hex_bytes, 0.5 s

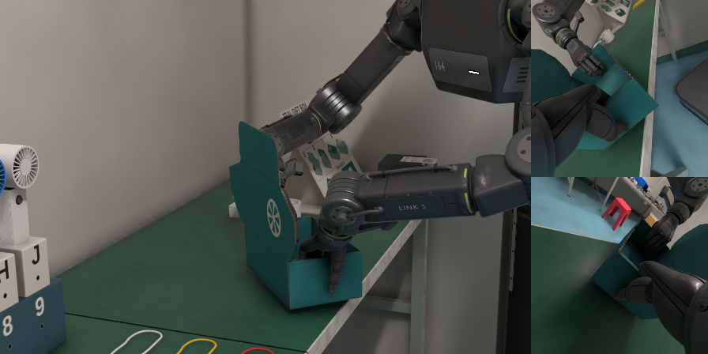R 31 530 1574, -1 100 3, 33 3 -94, 1, tips 14 45 103, 18 58 104, 3 60 104, -10 60 101, -23 63 92. L 101 526 1359, -1 100 -1, 32 0 -95, 2, tips 13 -30 103, 17 -45 104, 4 -45 103, -10 -44 101, -23 -45 92. Base. Camera 1369, 0 24 97, 100 1 0

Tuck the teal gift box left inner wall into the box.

38C7AA81B7BE80680CFFF7FF7D78348027E27F38007E77FD8008008008008008003A476E85080F81A800FEA7F28288248018487E68008008007FB8097FA800800800800800800
